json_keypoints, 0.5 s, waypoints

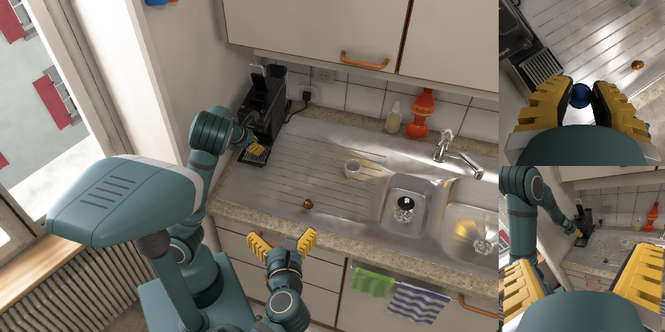R 269 -73 548, 35 92 -19, 93 -36 -1, 87. L 415 470 209, 55 5 -83, 7 -100 -1, 23. Camera 73 -557 1434, 18 60 -78, 92 -38 -8
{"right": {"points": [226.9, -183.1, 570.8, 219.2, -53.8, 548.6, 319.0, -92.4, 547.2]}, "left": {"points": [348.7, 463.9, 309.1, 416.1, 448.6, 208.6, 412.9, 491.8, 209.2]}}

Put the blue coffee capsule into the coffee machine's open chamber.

{"right": {"points": [226.9, -183.2, 570.7, 219.3, -54.0, 548.5, 319.0, -92.6, 547.1]}, "left": {"points": [371.4, 514.0, 367.0, 442.7, 546.5, 274.1, 419.0, 576.9, 274.5]}}
